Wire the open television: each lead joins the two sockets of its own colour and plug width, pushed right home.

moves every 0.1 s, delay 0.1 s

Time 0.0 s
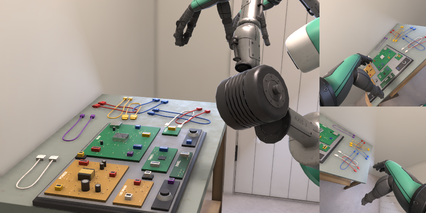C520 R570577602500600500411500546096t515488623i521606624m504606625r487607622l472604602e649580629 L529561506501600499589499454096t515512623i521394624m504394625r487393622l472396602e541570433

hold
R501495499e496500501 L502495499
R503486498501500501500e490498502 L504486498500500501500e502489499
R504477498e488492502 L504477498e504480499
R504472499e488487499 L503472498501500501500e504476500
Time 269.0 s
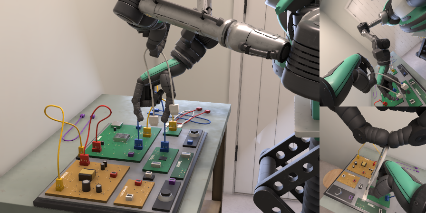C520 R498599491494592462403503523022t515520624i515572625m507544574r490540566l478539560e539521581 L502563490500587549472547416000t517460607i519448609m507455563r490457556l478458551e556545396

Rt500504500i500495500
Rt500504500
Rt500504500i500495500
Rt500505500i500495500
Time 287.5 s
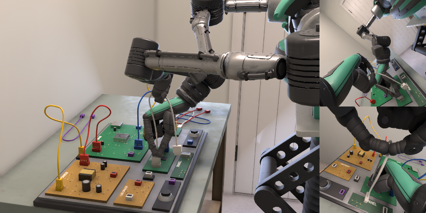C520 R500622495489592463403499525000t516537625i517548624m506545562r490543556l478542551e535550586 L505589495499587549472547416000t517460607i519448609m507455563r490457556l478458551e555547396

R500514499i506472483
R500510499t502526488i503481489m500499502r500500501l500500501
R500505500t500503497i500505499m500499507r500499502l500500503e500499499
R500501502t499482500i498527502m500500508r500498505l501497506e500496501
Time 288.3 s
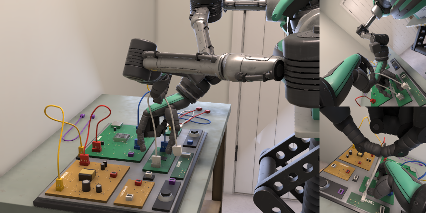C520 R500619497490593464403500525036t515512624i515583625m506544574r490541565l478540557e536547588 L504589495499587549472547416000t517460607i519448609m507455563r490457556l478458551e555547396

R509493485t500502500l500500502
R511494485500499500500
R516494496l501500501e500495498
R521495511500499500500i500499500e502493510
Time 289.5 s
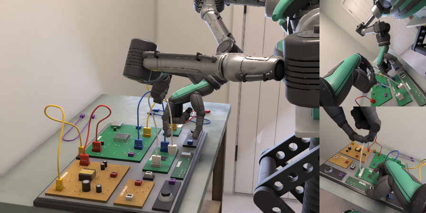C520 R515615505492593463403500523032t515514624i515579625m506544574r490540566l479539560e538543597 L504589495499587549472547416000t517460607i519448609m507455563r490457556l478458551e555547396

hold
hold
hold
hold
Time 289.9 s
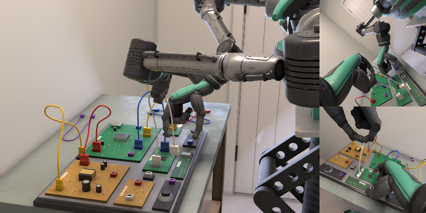C520 R515615505492593463403500523032t515514624i515579625m506544574r490540566l479539560e538543597 L504589495499587549472547416000t517460607i519448609m507455563r490457556l478458551e555547396

hold
hold
hold
R493505487500502498500t500501500i500499500
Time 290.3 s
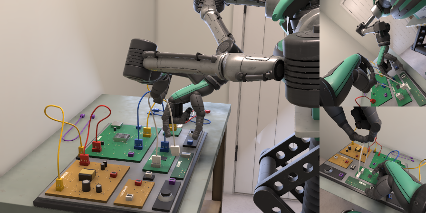C520 R515615505492593463403500523032t515514624i515579625m506544574r490540566l479539560e538543597 L504589495499587549472547416000t517460607i519448609m507455563r490457556l478458551e555547396

R486509475499505495500t500505500i500495500
R487509471499506493500e492511471
R491506476499506493500i500495500e494507476
R496503487t500504500i500496500
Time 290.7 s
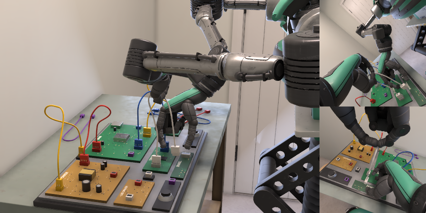C520 R510618494497593463405509530025t515519624i515575625m506544574r490540566l479539560e535547586 L504589495499587549472547416000t517460607i519448609m507455563r490457556l478458551e555547396

R500501497499501499500t500504500i500496500
Ri500496500
Rt500504500i500496500
Rt500504500i500496500
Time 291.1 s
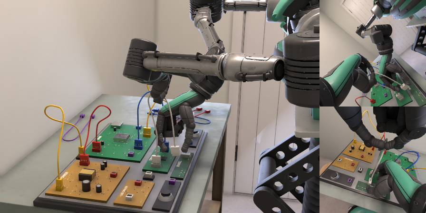C520 R510619494498593462406510531019t515523624i515570625m506544574r490540566l479539560e535548586 L504589495499587549472547416000t517460607i519448609m507455563r490457556l478458551e555547396

Rt500504500i500496500
R500500500t500504500i500496500
Rt500504500i500495500
R503500504t500504500i500495500 L501501501
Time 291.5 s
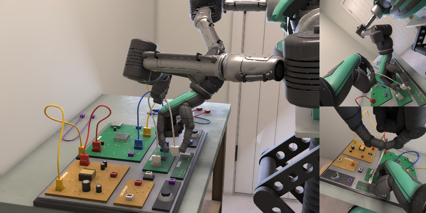C520 R510619494498593462406510531012t515527624i516565625m506544574r490540566l479539560e535548586 L504589495499587549472547416000t517460607i519448609m507455563r490457556l478458551e555547396

R507500508500500501500t500504500i500495500 L501503503
R513501515t499504500i500495500 L502506506
R518502521501500502500t500501500i500499500e504496516 L503508508
R518502527501500504500t500506498i501494498m500500499r500500499l500501499e506499521 L504511512
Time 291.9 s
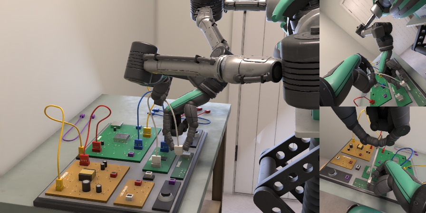C520 R515619500496593463405508531008t515530625i515562626m506544574r490540566l479539560e536548591 L505592497500587549472547416000t517460607i519448609m507455563r490457556l478458551e554548397

R515502528501499504500t502511496i502489496m500500497r500500497l501500497e509509527 L505513516
R511504526501499504500t501514495i502486495e509511525 L506512517
R505503522501500504500m500500497r500500497l501501497 L506509516
R501502516501500503500t501514496m500500497r500500497l501501497 L504506512
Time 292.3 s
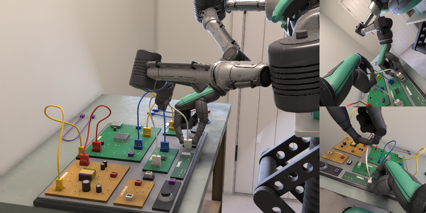C520 R520620511490593464405502531006t515531624i516561625m507544571r490540563l479539557e540550601 L507597504500587549472547416000t517460607i519448609m507455563r490457556l478458551e550550398

R499501511501500502500m500500497 L503503508
R499501506501500501500m500500497r500500497l500500498 L502502504
hold
Rm500500497r500500497l500500498
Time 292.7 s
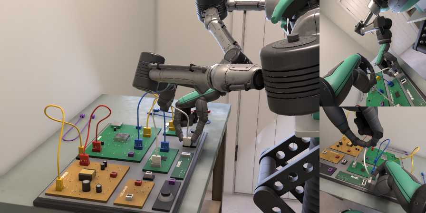C520 R519621514488593465405500530006t515531624i516561625m507544567r491540559l479540554e541550603 L508598506500587549472547416000t517460607i519448609m507455563r490457556l478458551e549551399

hold
R500500499 L500499499
R500501496498500501500m500500497r499501498l500501499 L499500496
R500502493496499502500 L499502493
R500503492495499503500 L499503491
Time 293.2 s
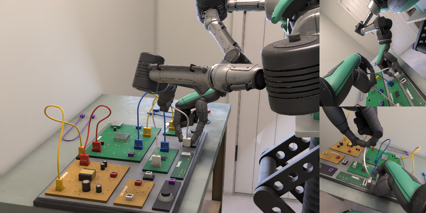C520 R519621512487592462405499530006t515531624i516561625m507544564r490541557l479541552e541551603 L507598504499587549472547416000t517460607i519448609m507455563r490457556l478458551e550550398

R499503492496500503500t502514497m500501499r500502499l500501499 L499504491
R500505495497500502500 L499506494
R500507498 L499507498
R500507500e500503498 L500507500
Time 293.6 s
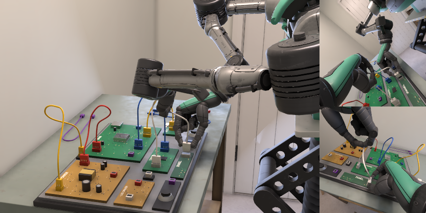C520 R519623510485589458405497530007t515531624i515561625m507545563r490543556l478542551e541554602 L507601502500587549472547416000t517460607i519448609m507455563r490457556l478458551e551550398

R500506500e499500497 L500505500
R500504500 L500502500
hold
L500500500
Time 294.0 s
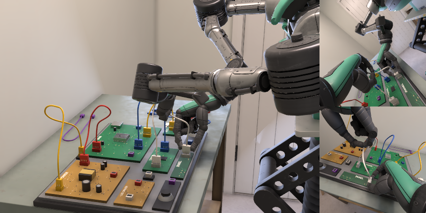C520 R519625510484589458405497530007t516531625i516561625m507545563r490543556l478542551e540554602 L507602502499587549472547416000t517460607i519448609m507455563r490457556l478458551e550550398

hold
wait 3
L499500499
hold
hold
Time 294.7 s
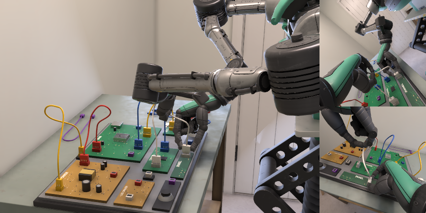C520 R519625510484589458405497530007t516531625i516561625m507545563r490543556l478542551e540554602 L507602502499587549472547416000t517460607i519448609m507455563r490457556l478458551e551550398

L500500500
hold
R500503500t501516495i502485495
R500504500t501517494i503485495
R501505500
R501506500
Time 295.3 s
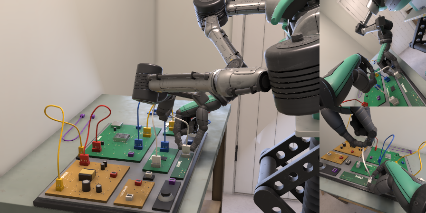C520 R519625510484589458405497530006t516532624i516561625m507545563r490543556l478542551e540555602 L507602502499587549472547416000t517460607i519448609m507455563r490457556l478458551e551550398

R500506500
hold
hold
R500503500t501512497i501488496
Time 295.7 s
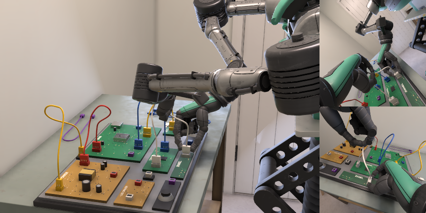C520 R519625510484589458405497530006t516532624i517561625m507545563r490543556l478542551e541555602 L507602502499587549472547416000t517460607i519448609m507455563r490457556l478458551e551550398

R500501500t500504499i500496499
Rt500499500i500501500
R500501499501500499500t500499500i500501500
R499496499502499498500t500498500i500502500
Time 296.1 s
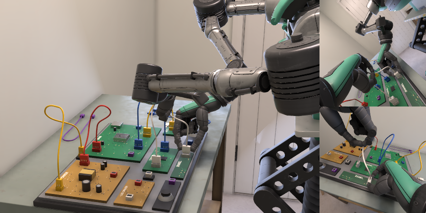C520 R519626510485590458405498530009t516530624i516563625m507545563r490543556l478542551e540555602 L507602502499587549472547416000t517460607i519448609m507455563r490457556l478458551e551550398

R499490499504498498500t500498500i500502500
R498488499505497498500t500497500i500503500
R498489499504496497500
R499492500i500503500m500499505r500500503l500500503
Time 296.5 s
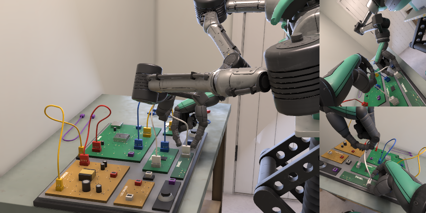C520 R518621509490592463403500526013t516527624i516566625m507545563r490543556l478542551e540551601 L507602501499587549472547416000t517460607i519448609m507455563r490457556l478458551e551550398

R500497501501499499500i499502500m500499506r500499504l500499503
Rm500500506r500498507l501498506
Rm499500506r500499504
R500499499t499502500i499497500m499500506r500499506l501499505
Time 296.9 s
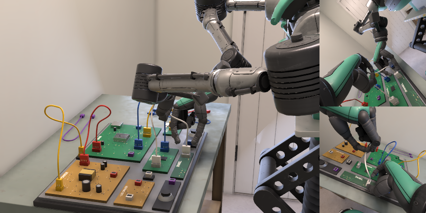C520 R518621510491593464403500525014t516526624i516567625m507544570r490541562l479540556e540550602 L507602502499587549472547416000t517460607i519448609m507455563r490457556l478458551e551550398

R499499498t500504500i500495500
R499499498i500495500m500500502e499498496
Rt500504500i500494500e499497497
R500500499t499503500i500495500
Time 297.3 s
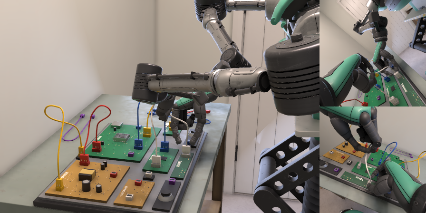C520 R518620509491593464403500525008t515530624i515562626m506544574r490540566l479539559e540549601 L507602502499587549472547416000t517460607i519448609m507455563r490457556l478458551e551550398

Rt500503500i501494500
R500500500t500504500i501494500
Rt500504500i501494500
R500501500t500504500i501494500
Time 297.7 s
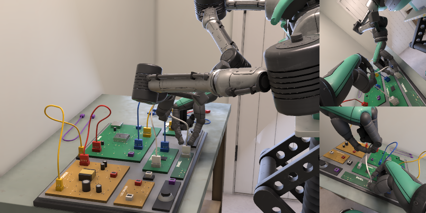C520 R518621509491593464403500525000t515534624i516555626m506544574r490540566l479539559e540549601 L507602502500587549472547416000t517460607i519448609m507455563r490457556l478458551e551550398

R500504501t500504500i501494499
R500507501t500504500i501494498
R501509501t500505500i500498499
R501511502t500507497i501492497
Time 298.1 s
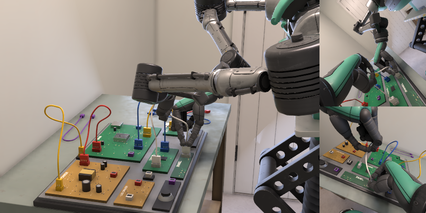C520 R518622509491592463403500525000t516536625i517553626m506544574r490540566l479539559e540550601 L507602502499587549472547416000t517460607i519448609m507455563r490457556l478458551e551550398

R502515503t501520492i503479491m500500497r500500497l500500498
R502518504t503530485i506467483
R503518503t503534483i507465480m500500497r500500497l501500497
Rt502533484i506465480m500500497r500500497
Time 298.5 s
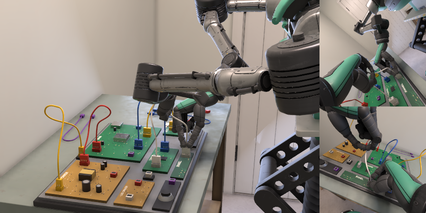C520 R518623509490592462403499524000t518537624i518553626m506544571r490540563l479539557e540551602 L508602502499587549472547416000t517460607i519448609m507455563r490457556l478458551e551550398

Rm500500497r500500497l501501498
Rm500500497r500500497l500500498
Ri506465480m500500498l500500498
R501515502t500522490i503476488m500499500r499500500l501500500e498503494 Lt501498497i501502496m500500502r500501502l500501501
R501511502t498501498i499500498m500500504r500500503l500500502 Lt500510501i499487499m500501507r500501503l501502503
